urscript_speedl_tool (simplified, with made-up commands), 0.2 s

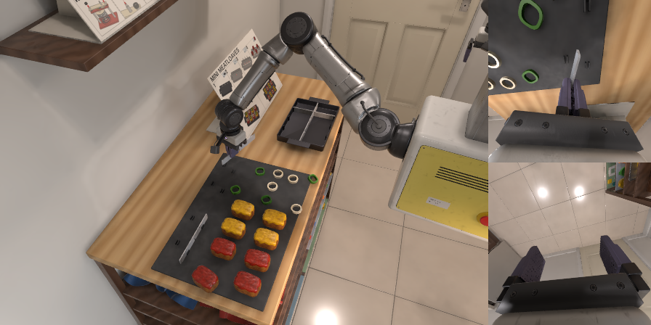R 801 693 1138, 0 100 0, -88 0 47, 94. L -84 898 932, 0 100 0, -76 0 65, 2. Base. Camera 992, -3 72 70, 100 5 0

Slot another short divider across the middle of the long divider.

right: speedl(in_tool([0.000, 0.000, 0.000, 0.00, 0.00, 0.00]), a=5)
right: rq_move(0)
left: speedl(in_tool([-0.135, -0.015, -0.002, 0.02, -0.03, 0.67]), a=5)
left: rq_move(254)
set_base([0.000, 0.000, 0.00])
